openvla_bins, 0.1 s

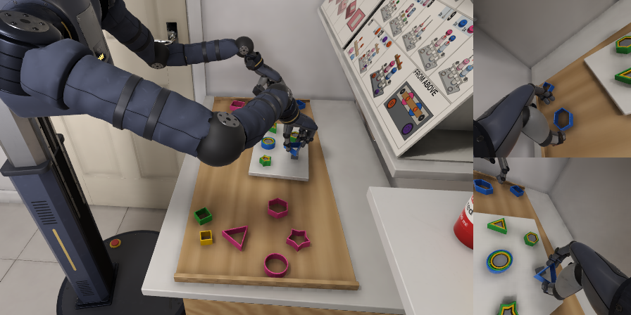R 179 -40 988, 0 79 62, 82 -35 45, 33, tips 14 20 125, 24 66 125, 6 71 125, -10 40 60, -21 40 54. L 131 -234 1266, 0 79 61, -100 2 -2, 67, tips 15 -6 124, 24 -88 125, 7 -87 125, -10 -40 66, -21 -39 60. Base. Camera 660, 0 -79 -62

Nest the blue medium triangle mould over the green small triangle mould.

122 116 143 128 121 123 49 128 128 128 128 128 128 128 128 128 128 128 127 128 128 128 128 128 128 128 128 128 177 128 128 128 128 128 128 128 128 128 128 128 128 128 128 128 128 128 128
